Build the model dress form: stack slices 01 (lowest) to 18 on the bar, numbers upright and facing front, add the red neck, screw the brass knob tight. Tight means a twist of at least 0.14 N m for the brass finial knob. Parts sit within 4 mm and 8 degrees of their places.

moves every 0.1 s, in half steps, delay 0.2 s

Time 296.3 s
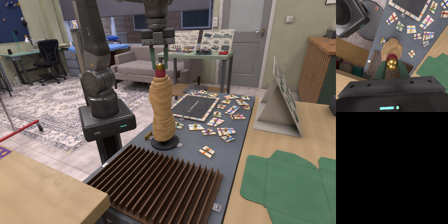C525 R490538422500600500600500493032e418452474

R499500502500516500500
hold
R498500499
hold
R498500499500502500515
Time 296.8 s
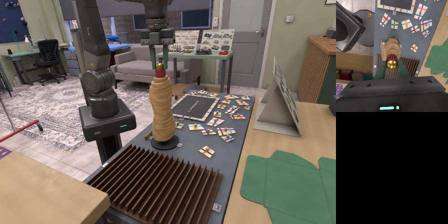C525 R490538422500600500597500476031e418452474

hold
hold
hold
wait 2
R499468502
R496436502
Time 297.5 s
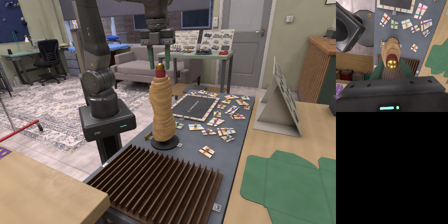C525 R490538422500600500597500475046e418452474

R485420508
R472424515
R467436517
R471452515
R484472507
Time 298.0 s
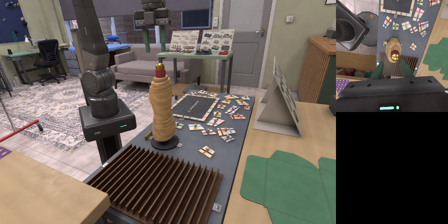C525 R486522424500600500597500475046e412452477

hold
hold
hold
hold
R499500502
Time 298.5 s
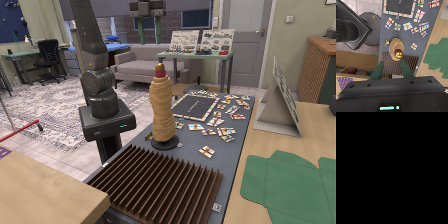C525 R483517426500600500597500475046e408452479

hold
hold
hold
hold
hold
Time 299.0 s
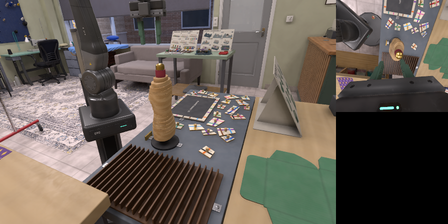C525 R483517426500600500597500475046e408452479

hold
hold
hold
hold
hold
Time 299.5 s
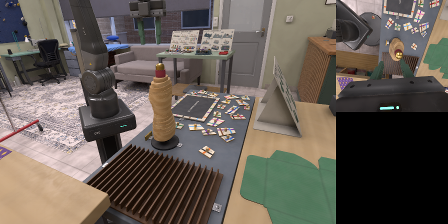C525 R483517426500600500597500475046e408452479

done
